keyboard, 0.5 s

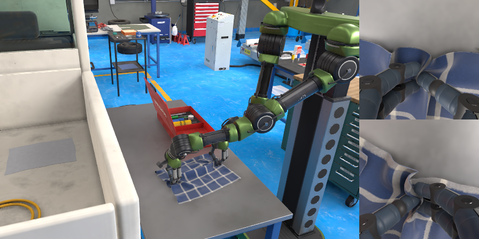R 211 861 1287, 0 100 0, 82 0 -57, 0, tips 0 -8 144, 12 2 146, -12 3 146. L -13 865 1140, 0 100 0, -54 0 84, 0, tips 0 6 145, 12 -6 147, -12 -5 147. Base. Camera 1703, 1 44 90, 100 -2 0

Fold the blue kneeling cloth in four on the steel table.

R> a17 r91 w3 k1 q9 j2 L> d3 r96 s13 k1 q4 j3
